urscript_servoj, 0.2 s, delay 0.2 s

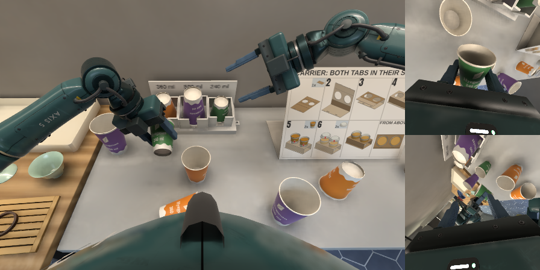R joints 97 53 -96 102 -49 44 69, 494 -84 299, 14 81 -57, -54 -42 -73, 66. L joints 53 41 -52 111 -104 88 60, 437 107 168, 7 -40 -91, 1 -92 40, 57. Torso joints 388. Base. Head 0 49. Camera 108 0 553, 66 0 -75, 0 -100 0
servoj([1.6921, 0.9242, -1.6816, 1.7810, -0.8493, 0.7688, 1.2068]) # right
rq_move(102) # right
servoj([0.9191, 0.7103, -0.9021, 1.9454, -1.8097, 1.5280, 1.0514]) # left
rq_move(124) # left
set_torso([0.388])
set_base([0.000, 0.000, 0.0000])
set_head([-0.0008, 0.8487])

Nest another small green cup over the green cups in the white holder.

servoj([1.5806, 1.0070, -1.5919, 1.8578, -0.6715, 0.6727, 1.1894]) # right
servoj([0.9297, 0.6647, -0.8567, 1.9786, -1.8565, 1.5056, 1.3908]) # left
rq_move(125) # left
set_head([-0.0019, 0.8482])
